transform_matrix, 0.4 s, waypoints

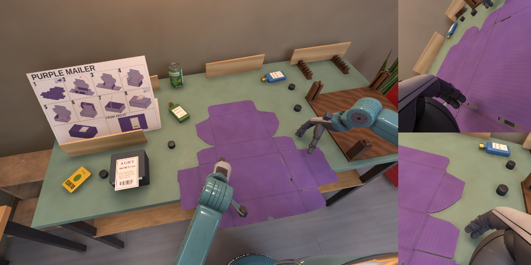R 504 -216 850, -26 46 -85, 89 -22 -39, 96, tips 15 -12 123, 21 106 124, 4 106 126. L 420 136 839, 14 12 -98, -87 49 -6, 92, tips 15 7 124, 21 -100 125, 4 -100 126. Base. Camera 143 228 1517, 59 -8 -81, -18 -98 -4
right matrix: 0.364 0.895 -0.258 0.504 0.863 -0.220 0.455 -0.216 0.350 -0.389 -0.852 0.850; gripper: 0.096; thumb: 0.015 -0.012 0.123; index: 0.021 0.106 0.124; middle: 0.004 0.106 0.126
left matrix: -0.469 -0.872 0.141 0.420 -0.866 0.486 0.122 0.136 -0.175 -0.065 -0.982 0.839; gripper: 0.092; thumb: 0.015 0.007 0.124; index: 0.021 -0.100 0.125; middle: 0.004 -0.100 0.126
base: 0.000 0.000 0.000

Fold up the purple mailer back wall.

right matrix: 0.641 0.727 -0.247 0.540 0.593 -0.265 0.761 -0.215 0.488 -0.634 -0.600 0.863; middle: 0.004 0.105 0.126
left matrix: -0.738 -0.585 0.338 0.389 -0.578 0.805 0.131 0.078 -0.348 -0.099 -0.932 0.834
